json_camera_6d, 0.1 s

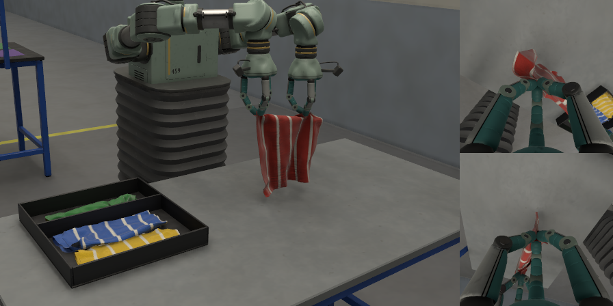R 77 -115 1428, 3 96 28, -39 -25 89, 3, tips 0 -9 146, 8 5 146, -9 5 146. L 210 -120 1530, 1 96 28, 28 26 -92, 0, tips 0 10 146, 3 -4 146, -6 -2 142. Base. Camera 655, 4 -94 -34
{"right": {"position": [0.077, -0.115, 1.428], "rotation": [-0.921, 0.133, -0.366, -0.388, -0.250, 0.887], "gripper": 0.003, "thumb": [0.000, -0.009, 0.146], "index": [0.008, 0.005, 0.146], "middle": [-0.009, 0.005, 0.146]}, "left": {"position": [0.210, -0.120, 1.530], "rotation": [0.959, -0.085, 0.270, 0.283, 0.264, -0.922], "gripper": 0.000, "thumb": [0.000, 0.010, 0.146], "index": [0.003, -0.004, 0.146], "middle": [-0.006, -0.002, 0.142]}, "base": [0.000, 0.000, 0.000]}

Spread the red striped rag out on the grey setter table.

{"right": {"position": [0.086, -0.128, 1.413], "rotation": [-0.929, 0.121, -0.349, -0.368, -0.230, 0.901], "gripper": 0.030, "thumb": [0.000, 0.017, 0.130], "index": [-0.024, -0.014, 0.120], "middle": [0.023, -0.013, 0.120]}, "left": {"position": [0.218, -0.132, 1.515], "rotation": [0.959, -0.090, 0.270, 0.284, 0.245, -0.927], "gripper": 0.024, "thumb": [0.000, -0.013, 0.131], "index": [-0.025, 0.014, 0.119], "middle": [0.016, 0.009, 0.124]}, "base": [0.000, 0.000, 0.000]}
